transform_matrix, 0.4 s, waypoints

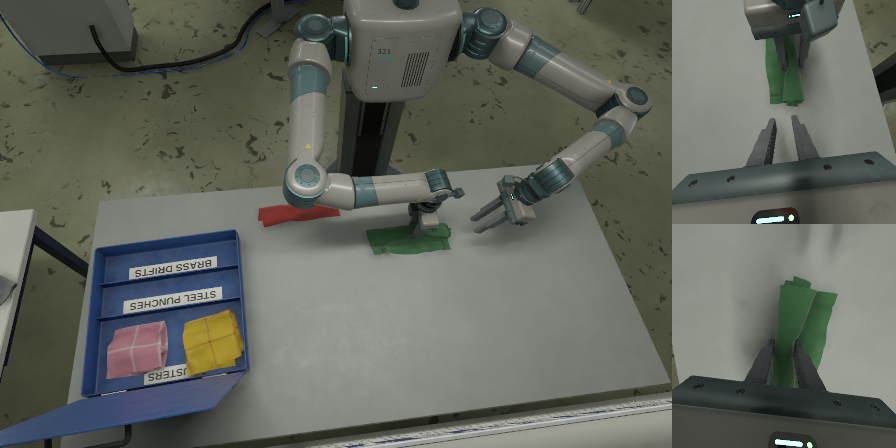R 499 34 897, -1 0 -100, 100 -2 -1, 35. L 537 198 981, 1 -42 -91, -100 -1 0, 29. Base. Camera 1030 -316 2045, -45 8 -89, 11 99 4
right matrix: 0.024 1.000 -0.006 0.499 1.000 -0.024 -0.003 0.034 -0.003 -0.006 -1.000 0.897; gripper: 0.035
left matrix: 0.005 -1.000 0.005 0.537 -0.907 -0.007 -0.421 0.198 0.421 -0.002 -0.907 0.981; gripper: 0.029
base: 0.000 0.000 0.000

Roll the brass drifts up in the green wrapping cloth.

right matrix: 0.025 1.000 -0.005 0.497 1.000 -0.025 -0.001 0.034 -0.001 -0.005 -1.000 0.899; gripper: 0.048
left matrix: -0.051 -0.998 -0.029 0.540 -0.916 0.058 -0.397 0.194 0.398 0.006 -0.917 0.981
